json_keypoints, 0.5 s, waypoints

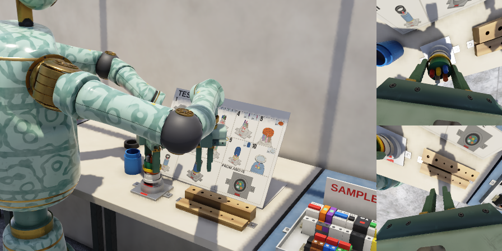R 417 -300 156, -1 1 -100, 86 -50 -1, 17. L 359 -101 91, 0 -1 -100, -14 -99 1, 57. Base. Camera -263 -1272 748, 50 78 -37, 84 -53 2
{"right": {"points": [418.0, -300.6, 275.5, 401.0, -290.4, 155.8, 432.9, -309.0, 155.3]}, "left": {"points": [359.1, -100.5, 211.4, 353.7, -139.6, 91.7, 364.7, -63.2, 91.1]}, "base": [0.0, 0.0, 0.000]}

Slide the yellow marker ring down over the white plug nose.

{"left": {"points": [365.0, -103.4, 201.9, 354.1, -137.3, 82.0, 364.1, -67.8, 82.0]}, "base": [0.0, -0.1, 0.000]}
